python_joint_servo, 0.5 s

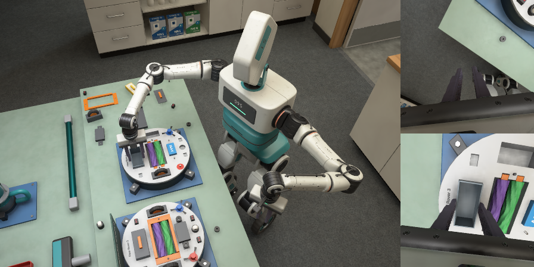R joints 94 36 -99 71 -84 84 -32, 571 -250 99, 0 0 -100, -92 40 0, 55. L joints 113 78 -97 110 100 -103 52, 382 399 208, 0 0 -100, 32 -95 0, 25. Torso joints 363. Base. Camera 948 705 1440, -41 -50 -77, -77 64 -1
right.servo_j([1.646, 0.620, -1.736, 1.240, -1.475, 1.471, -0.551])
right.gripper.move(0.055)
left.servo_j([1.971, 1.368, -1.696, 1.928, 1.742, -1.793, 0.904])
left.gripper.move(0.025)
torso.move(0.363)
base.move(0.000, 0.000, 0.000)

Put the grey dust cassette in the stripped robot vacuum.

right.servo_j([1.650, 0.623, -1.735, 1.245, -1.473, 1.476, -0.549])
right.gripper.move(0.070)
